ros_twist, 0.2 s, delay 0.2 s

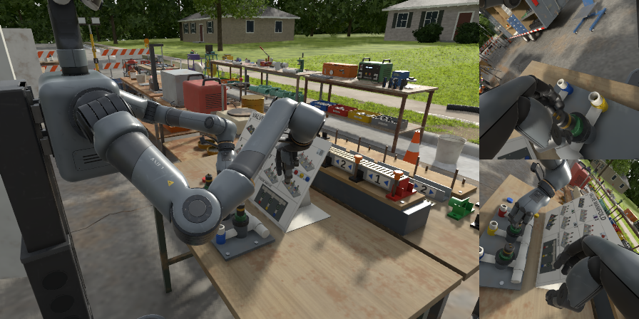R 524 -299 277, -1 0 -100, 42 91 0, 37, tips 16 20 123, 26 74 124, 6 74 125, -13 40 66. L 452 -44 139, 1 1 -100, 46 89 1, 38, tips 17 -20 124, 26 -75 124, 6 -74 124, -13 -40 65. Base. Camera -14 -903 665, 49 78 -39, 85 -53 0

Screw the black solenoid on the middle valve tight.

right_twist: {linear: {x: 0.000, y: 0.000, z: 0.000}, angular: {x: 0.00, y: 0.00, z: 0.00}}
right_gripper: {position: 0.038}
right_thumb: {thumb_x: 0.000, thumb_y: 0.000, thumb_z: 0.000}
right_index: {index_x: 0.000, index_y: 0.000, index_z: 0.000}
right_middle: {middle_x: 0.000, middle_y: 0.000, middle_z: 0.000}
right_ring: {ring_x: 0.000, ring_y: 0.000, ring_z: 0.000}
left_twist: {linear: {x: -0.005, y: -0.008, z: 0.001}, angular: {x: -0.01, y: -0.01, z: 2.01}}
left_gripper: {position: 0.037}
left_thumb: {thumb_x: 0.000, thumb_y: 0.000, thumb_z: 0.000}
left_index: {index_x: 0.000, index_y: 0.000, index_z: 0.000}
left_middle: {middle_x: 0.000, middle_y: 0.000, middle_z: 0.000}
left_ring: {ring_x: 0.000, ring_y: 0.000, ring_z: 0.000}
cmd_vel: {linear: {x: 0.000, y: 0.000}, angular: {z: 0.00}}
